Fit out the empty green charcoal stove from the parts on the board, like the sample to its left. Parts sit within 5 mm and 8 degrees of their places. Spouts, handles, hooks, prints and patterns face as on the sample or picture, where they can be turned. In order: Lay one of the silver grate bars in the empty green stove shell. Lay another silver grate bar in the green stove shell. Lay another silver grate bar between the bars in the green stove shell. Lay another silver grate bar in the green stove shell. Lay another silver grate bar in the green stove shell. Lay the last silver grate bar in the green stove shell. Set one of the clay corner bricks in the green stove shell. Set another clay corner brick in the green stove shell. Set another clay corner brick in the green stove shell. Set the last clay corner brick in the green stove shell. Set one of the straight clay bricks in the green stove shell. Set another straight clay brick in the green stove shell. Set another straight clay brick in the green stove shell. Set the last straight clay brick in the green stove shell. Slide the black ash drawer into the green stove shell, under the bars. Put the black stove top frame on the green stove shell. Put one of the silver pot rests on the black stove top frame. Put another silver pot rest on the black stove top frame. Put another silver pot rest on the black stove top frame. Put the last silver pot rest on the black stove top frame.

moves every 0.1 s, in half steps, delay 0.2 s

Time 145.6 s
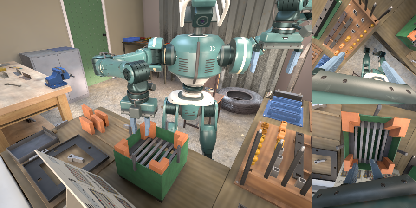C528 R480590367499600499597500477036e440547426 L598547393500600500401500515110e657495440

R426502584500464500500
R426506584502464501500
R426512584502466501500
R427522580503466499500
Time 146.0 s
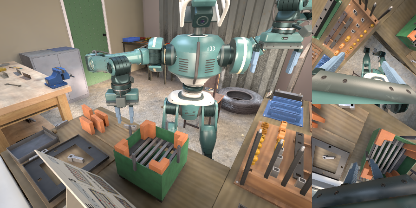C528 R464591384500600499600500504036e426548445 L598547393500600500401500515110e657495440

R427530580503466499500
R428536578500466500500
R428538578500466500500
R428538578500466500500
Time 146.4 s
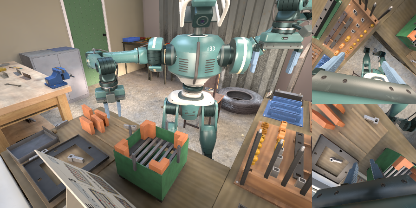C528 R448596402500600500596500528036e418550467 L598547393500600500401500515110e657495440

R431538577500466500500
R431538577502466501500
R431538577502468501500
R437536569500470500500e515492579
